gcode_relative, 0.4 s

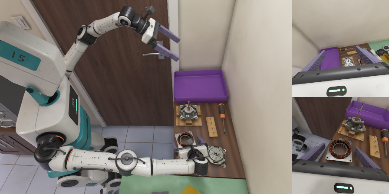R 642 -210 33, 8 78 -62, 99 -10 0, 128. L 688 23 467, 71 -29 -65, -38 -92 0, 128. Base. Camera 451 -648 970, 5 66 -75, 96 -24 -15

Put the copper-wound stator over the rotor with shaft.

T1 G91 G1 X-0.3 Y0.1 Z-0.1 A0.0 B0.0 C0.0 S86.6
